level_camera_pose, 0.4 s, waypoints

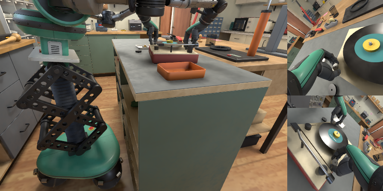R 249 128 798, -1 100 -1, -40 0 91, 16, tips 18 32 124, 24 61 125, 6 64 125, -10 42 56, -22 41 51. L 60 127 984, 0 100 1, -62 1 -78, 17, tips 17 -30 124, 24 -62 126, 6 -63 125, -10 -43 56, -22 -42 51. Base. Camera 1057, 1 47 88, 100 -1 0
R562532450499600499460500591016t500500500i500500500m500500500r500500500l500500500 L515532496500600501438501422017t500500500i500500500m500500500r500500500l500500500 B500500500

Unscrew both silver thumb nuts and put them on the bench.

R563532450499600499491500600020t500498500i500503500m500502500r500499500l501499501 L515532496499600501416499446021t500502500i499498500m500497500
